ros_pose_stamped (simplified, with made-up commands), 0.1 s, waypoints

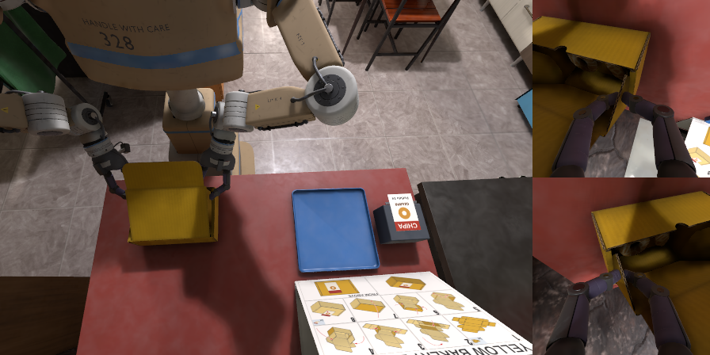R 376 -109 110, 61 29 -74, 1 93 37, 0, tips 0 -7 144, 0 6 145. L 377 100 111, 60 -31 -73, 1 93 -37, 0, tips 0 7 144, 0 -6 145. Base. Camera 603 218 800, -37 7 -93, 6 100 5
right_pose: {position: {x: 0.3763, y: -0.1092, z: 0.1100}, orientation: {x: 0.066, y: 0.930, z: 0.177, w: 0.316}}
right_gripper: {position: 0.0000}
right_thumb: {thumb_x: 0.0000, thumb_y: -0.0071, thumb_z: 0.1435}
right_index: {index_x: 0.0000, index_y: 0.0063, index_z: 0.1447}
left_pose: {position: {x: 0.3772, y: 0.1000, z: 0.1108}, orientation: {x: -0.054, y: 0.930, z: -0.183, w: 0.315}}
left_gripper: {position: 0.0000}
left_thumb: {thumb_x: 0.0000, thumb_y: 0.0068, thumb_z: 0.1437}
left_index: {index_x: 0.0000, index_y: -0.0065, index_z: 0.1451}
base: {forward: 0.0000, left: 0.0000, turn_left: 0.000}

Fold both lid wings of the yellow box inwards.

right_pose: {position: {x: 0.3753, y: -0.1102, z: 0.1071}, orientation: {x: 0.058, y: 0.928, z: 0.184, w: 0.319}}
right_thumb: {thumb_x: 0.0000, thumb_y: 0.0121, thumb_z: 0.1327}
right_index: {index_x: 0.0000, index_y: -0.0239, index_z: 0.1251}
left_pose: {position: {x: 0.3756, y: 0.1014, z: 0.1076}, orientation: {x: -0.049, y: 0.929, z: -0.189, w: 0.315}}
left_thumb: {thumb_x: 0.0000, thumb_y: -0.0133, thumb_z: 0.1320}
left_index: {index_x: 0.0000, index_y: 0.0248, index_z: 0.1245}
base: {forward: 0.0003, left: -0.0001, turn_left: 0.001}
